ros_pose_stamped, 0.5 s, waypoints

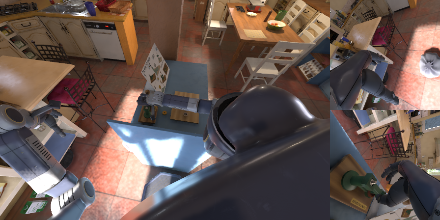R 575 -226 1007, 38 -36 -85, 68 74 0, 44, tips 15 17 125, 24 76 126, 6 76 125, -10 40 66, -21 39 59. L 546 189 1209, 0 0 -100, -100 0 0, 96, tips 15 12 123, 21 -106 124, 4 -106 125, -13 -107 122, -28 -104 102. Base. Head -36 56. Camera 93 -43 1663, 46 -33 -83, -58 -81 0
right_pose: {position: {x: 0.5746, y: -0.2260, z: 1.0069}, orientation: {x: 0.350, y: 0.896, z: -0.101, w: 0.253}}
right_gripper: {position: 0.0440}
right_thumb: {thumb_x: 0.0146, thumb_y: 0.0170, thumb_z: 0.1247}
right_index: {index_x: 0.0239, index_y: 0.0760, index_z: 0.1257}
right_middle: {middle_x: 0.0057, middle_y: 0.0760, middle_z: 0.1253}
right_ring: {ring_x: -0.0096, ring_y: 0.0399, ring_z: 0.0659}
right_little: {little_x: -0.0210, little_y: 0.0393, little_z: 0.0595}
left_pose: {position: {x: 0.5455, y: 0.1895, z: 1.2089}, orientation: {x: 0.707, y: -0.707, z: -0.001, w: 0.001}}
left_gripper: {position: 0.0960}
left_thumb: {thumb_x: 0.0150, thumb_y: 0.0120, thumb_z: 0.1231}
left_index: {index_x: 0.0211, index_y: -0.1057, index_z: 0.1242}
left_middle: {middle_x: 0.0040, middle_y: -0.1062, middle_z: 0.1253}
left_ring: {ring_x: -0.0126, ring_y: -0.1069, ring_z: 0.1215}
left_little: {little_x: -0.0282, little_y: -0.1044, little_z: 0.1022}
base: {forward: 0.0000, left: 0.0000, turn_left: 0.000}
head: {pan: -0.620, tilt: 0.971}

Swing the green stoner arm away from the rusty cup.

right_pose: {position: {x: 0.5878, y: -0.2389, z: 0.9804}, orientation: {x: 0.349, y: 0.897, z: -0.101, w: 0.253}}
right_gripper: {position: 0.0309}
right_thumb: {thumb_x: 0.0146, thumb_y: 0.0230, thumb_z: 0.1247}
right_index: {index_x: 0.0239, index_y: 0.0689, index_z: 0.1257}
right_middle: {middle_x: 0.0067, middle_y: 0.0710, middle_z: 0.1253}
right_ring: {ring_x: -0.0097, ring_y: 0.0398, ring_z: 0.0658}
right_little: {little_x: -0.0216, little_y: 0.0393, little_z: 0.0596}
left_pose: {position: {x: 0.5448, y: 0.1889, z: 1.2093}, orientation: {x: 0.707, y: -0.707, z: -0.001, w: 0.001}}
base: {forward: 0.0001, left: 0.0000, turn_left: 0.000}
head: {pan: -0.618, tilt: 0.970}
